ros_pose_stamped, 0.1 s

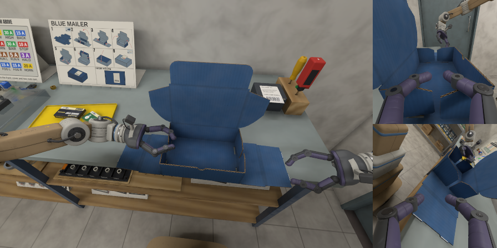R 349 -277 908, 0 91 -43, 71 30 64, 36, tips 0 -27 146, 0 26 147. L 407 85 928, -1 -100 -9, -100 1 0, 18, tips 0 22 143, 0 -13 141. Base. Head 6 47. Camera 102 7 1344, 68 7 -73, 11 -99 0
right_pose: {position: {x: 0.3486, y: -0.2768, z: 0.9077}, orientation: {x: -0.325, y: -0.779, z: -0.494, w: 0.207}}
right_gripper: {position: 0.0358}
right_thumb: {thumb_x: 0.0000, thumb_y: -0.0267, thumb_z: 0.1461}
right_index: {index_x: 0.0000, index_y: 0.0258, index_z: 0.1469}
left_pose: {position: {x: 0.4075, y: 0.0847, z: 0.9285}, orientation: {x: 0.520, y: -0.524, z: 0.475, w: 0.479}}
left_gripper: {position: 0.0182}
left_thumb: {thumb_x: 0.0000, thumb_y: 0.0221, thumb_z: 0.1428}
left_index: {index_x: 0.0000, index_y: -0.0127, index_z: 0.1412}
base: {forward: 0.0000, left: 0.0000, turn_left: 0.000}
head: {pan: 0.105, tilt: 0.821}

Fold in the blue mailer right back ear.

right_pose: {position: {x: 0.3383, y: -0.3028, z: 0.8891}, orientation: {x: -0.227, y: -0.833, z: -0.492, w: 0.114}}
right_gripper: {position: 0.0365}
right_thumb: {thumb_x: 0.0000, thumb_y: -0.0269, thumb_z: 0.1462}
right_index: {index_x: 0.0000, index_y: 0.0263, index_z: 0.1471}
left_pose: {position: {x: 0.4072, y: 0.0839, z: 0.9259}, orientation: {x: 0.521, y: -0.523, z: 0.474, w: 0.480}}
left_gripper: {position: 0.0422}
left_thumb: {thumb_x: 0.0000, thumb_y: 0.0318, thumb_z: 0.1454}
left_index: {index_x: 0.0000, index_y: -0.0288, index_z: 0.1457}
base: {forward: 0.0000, left: 0.0001, turn_left: 0.000}
head: {pan: 0.107, tilt: 0.820}
